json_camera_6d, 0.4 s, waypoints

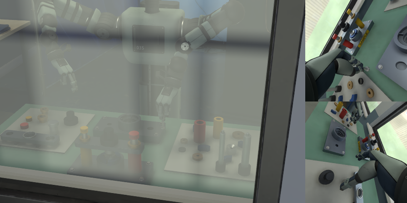R -336 -60 1750, 1 91 42, 65 32 -69, 81, tips 13 -11 103, 20 89 104, 5 90 105, -8 34 55. L 37 57 1634, 1 91 41, 49 -37 79, 0, tips 13 -32 105, 20 -40 105, 5 -46 106, -8 -35 51. Base. Camera 844, -1 -91 -42
{"right": {"position": [-0.336, -0.060, 1.750], "rotation": [0.763, -0.276, 0.585, 0.647, 0.316, -0.694], "gripper": 0.081, "thumb": [0.013, -0.011, 0.103], "index": [0.020, 0.089, 0.104], "middle": [0.005, 0.090, 0.105], "ring": [-0.008, 0.034, 0.055]}, "left": {"position": [0.037, 0.057, 1.634], "rotation": [-0.873, -0.196, 0.446, 0.487, -0.365, 0.793], "gripper": 0.000, "thumb": [0.013, -0.032, 0.105], "index": [0.020, -0.040, 0.105], "middle": [0.005, -0.046, 0.106], "ring": [-0.008, -0.035, 0.051]}, "base": [0.000, 0.000, 0.000]}

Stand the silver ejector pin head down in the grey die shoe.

{"right": {"position": [-0.336, -0.060, 1.750], "rotation": [0.763, -0.276, 0.585, 0.647, 0.316, -0.694], "gripper": 0.081, "thumb": [0.013, -0.010, 0.103], "index": [0.020, 0.089, 0.104], "middle": [0.005, 0.090, 0.105], "ring": [-0.008, 0.034, 0.055]}, "left": {"position": [-0.036, 0.018, 1.676], "rotation": [-0.695, -0.292, 0.657, 0.719, -0.296, 0.629], "gripper": 0.000, "thumb": [0.012, -0.037, 0.103], "index": [0.019, -0.038, 0.104], "middle": [0.005, -0.041, 0.103], "ring": [-0.008, -0.035, 0.051]}, "base": [0.000, 0.000, 0.000]}
